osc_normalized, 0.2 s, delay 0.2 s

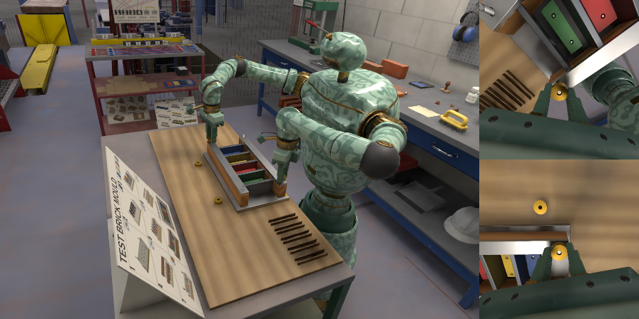R 555 -170 968, 0 0 -100, 21 -98 0, 27. L 411 156 966, -1 2 -100, -79 -62 0, 27. Base. Camera 899 852 1564, -35 -76 -54, -92 39 5

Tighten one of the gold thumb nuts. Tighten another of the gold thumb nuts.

[0.000, 0.000, 0.000, -0.001, 0.000, -0.664, 0.69, -0.001, 0.002, -0.001, -0.001, 0.010, -0.658, 0.69, 0.000, 0.000, 0.000]
